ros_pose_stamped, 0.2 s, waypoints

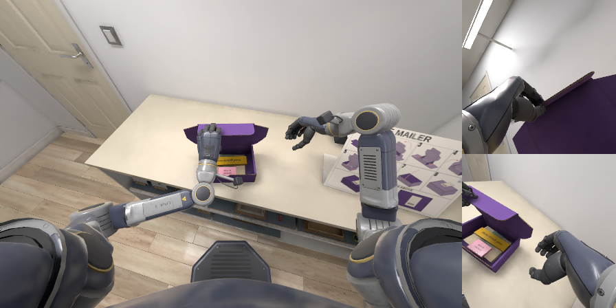R 471 -224 224, -7 33 -94, 98 20 0, 36, tips 15 21 124, 21 73 126, 4 72 125, -12 73 122, -27 75 109. L 510 49 234, 93 -7 -37, -37 3 -93, 0, tips 15 -40 124, 20 -54 126, 4 -54 125, -12 -53 122, -28 -50 109. Base. Head 0 54. Camera 104 -1 651, 59 0 -81, 0 -100 0
right_pose: {position: {x: 0.4710, y: -0.2243, z: 0.2240}, orientation: {x: -0.623, y: -0.763, z: -0.110, w: 0.133}}
right_gripper: {position: 0.0361}
right_thumb: {thumb_x: 0.0152, thumb_y: 0.0214, thumb_z: 0.1244}
right_index: {index_x: 0.0211, index_y: 0.0725, index_z: 0.1255}
right_middle: {middle_x: 0.0039, middle_y: 0.0725, middle_z: 0.1250}
right_ring: {ring_x: -0.0124, ring_y: 0.0730, ring_z: 0.1217}
right_little: {little_x: -0.0273, little_y: 0.0748, little_z: 0.1094}
left_pose: {position: {x: 0.5100, y: 0.0485, z: 0.2338}, orientation: {x: -0.562, y: 0.608, z: -0.410, w: 0.383}}
left_gripper: {position: 0.0000}
left_thumb: {thumb_x: 0.0147, thumb_y: -0.0403, thumb_z: 0.1242}
left_index: {index_x: 0.0199, index_y: -0.0539, index_z: 0.1263}
left_middle: {middle_x: 0.0040, middle_y: -0.0540, middle_z: 0.1253}
left_ring: {ring_x: -0.0125, ring_y: -0.0526, ring_z: 0.1217}
left_little: {little_x: -0.0279, little_y: -0.0501, little_z: 0.1091}
base: {forward: 0.0000, left: 0.0000, turn_left: 0.000}
head: {pan: 0.000, tilt: 0.941}

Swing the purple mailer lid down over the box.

right_pose: {position: {x: 0.4718, y: -0.2243, z: 0.2235}, orientation: {x: -0.623, y: -0.763, z: -0.109, w: 0.133}}
right_gripper: {position: 0.0360}
right_thumb: {thumb_x: 0.0153, thumb_y: 0.0212, thumb_z: 0.1244}
right_index: {index_x: 0.0211, index_y: 0.0727, index_z: 0.1256}
right_middle: {middle_x: 0.0039, middle_y: 0.0719, middle_z: 0.1251}
right_ring: {ring_x: -0.0124, ring_y: 0.0733, ring_z: 0.1216}
right_little: {little_x: -0.0274, little_y: 0.0746, little_z: 0.1094}
left_pose: {position: {x: 0.5084, y: 0.0508, z: 0.2173}, orientation: {x: -0.549, y: 0.593, z: -0.432, w: 0.402}}
left_thumb: {thumb_x: 0.0147, thumb_y: -0.0393, thumb_z: 0.1242}
left_index: {index_x: 0.0199, index_y: -0.0549, index_z: 0.1263}
left_middle: {middle_x: 0.0040, middle_y: -0.0540, middle_z: 0.1243}
left_ring: {ring_x: -0.0125, ring_y: -0.0536, ring_z: 0.1217}
left_little: {little_x: -0.0278, little_y: -0.0502, little_z: 0.1094}
base: {forward: -0.0001, left: 0.0003, turn_left: 0.000}
head: {pan: 0.001, tilt: 0.939}
